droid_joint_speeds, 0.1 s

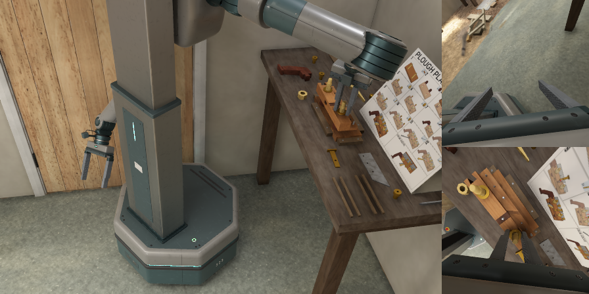R joints 81 92 -109 129 -108 69 30, 342 -493 904, 0 0 -100, 17 -98 0, 33. L joints -5 -6 127 37 128 42 101, -256 251 392, -56 -31 -77, -17 95 -26, 128. Torso joints 794. Base. Camera -848 -1064 1845, 53 51 -67, 71 -70 3

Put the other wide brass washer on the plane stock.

[-0.04, -0.01, -0.01, -0.02, -0.03, -0.04, 0.01, 0.82, 0.00, 0.00, 0.00, 0.00, 0.00, 0.00, 0.00, 0.00, 0.000, 0.000, 0.000, 0.00]
